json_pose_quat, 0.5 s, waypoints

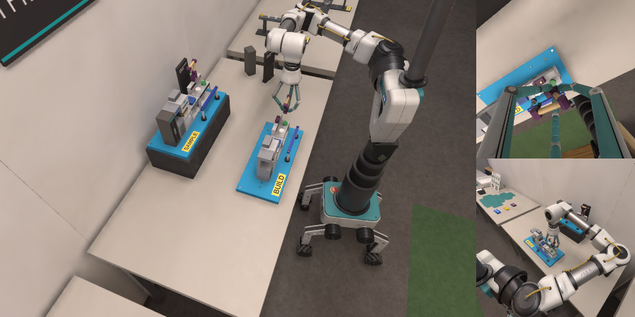R 414 -56 174, 0 3 -100, -96 -29 -1, 13, tips 0 -14 198, 10 6 198, -12 7 199. Base. Camera 454 907 1084, 11 -59 -80, -99 -14 -3
{"arm": {"position": [0.414, -0.056, 0.174], "rotation": [0.012, -0.803, 0.596, 0.012], "gripper": 0.013, "thumb": [0.000, -0.014, 0.198], "index": [0.010, 0.006, 0.198], "middle": [-0.012, 0.007, 0.199]}, "base": [0.000, 0.000, 0.000]}

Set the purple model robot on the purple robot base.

{"arm": {"position": [0.445, -0.035, 0.166], "rotation": [0.017, -0.799, 0.601, 0.009], "gripper": 0.000, "thumb": [0.000, -0.006, 0.196], "index": [0.004, 0.002, 0.196], "middle": [-0.002, -0.002, 0.195]}}
